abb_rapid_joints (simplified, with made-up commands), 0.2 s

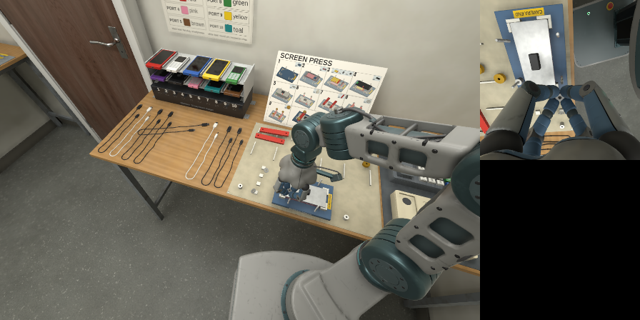R joints 55 -99 -1 128 0 52 -75, 359 59 96, 0 0 -100, -49 87 0, 10, tips 0 -14 157, 14 0 157, 0 15 157, -15 0 157. Torso joints 531. Base. Camera 13 173 691, 59 8 -80, 13 -99 0
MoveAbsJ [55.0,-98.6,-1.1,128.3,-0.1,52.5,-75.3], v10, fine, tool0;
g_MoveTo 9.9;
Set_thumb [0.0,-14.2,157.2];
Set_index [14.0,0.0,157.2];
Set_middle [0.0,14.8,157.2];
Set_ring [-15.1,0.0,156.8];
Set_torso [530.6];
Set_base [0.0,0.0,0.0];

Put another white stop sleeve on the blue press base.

MoveAbsJ [56.0,-99.0,-1.2,130.6,-0.2,50.6,-76.0], v80, fine, tool0;
g_MoveTo 0.0;
Set_thumb [0.0,-6.6,153.7];
Set_index [2.7,0.0,151.2];
Set_middle [0.0,3.0,151.2];
Set_ring [-3.9,0.0,151.2];
Set_base [-0.1,0.0,0.0];
